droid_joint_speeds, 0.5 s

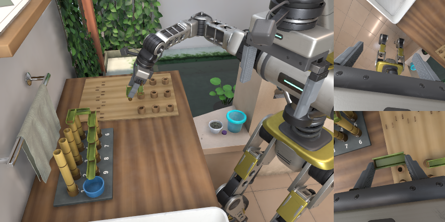R joints 112 96 -109 116 -111 75 50, 404 -479 149, 41 -21 -89, -45 -89 0, 67. L joints 160 12 -133 67 -23 105 -143, 389 109 480, 0 0 -100, 0 -100 0, 110. Torso joints 392. Base. Camera 737 333 748, -40 -66 -64, -85 53 -2

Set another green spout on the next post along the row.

[0.16, -0.82, -0.09, -0.63, 0.27, 0.01, 0.13, 0.51, 0.00, 0.00, 0.00, 0.00, 0.00, 0.00, 0.00, 0.00, 0.000, 0.000, 0.000, 0.000]
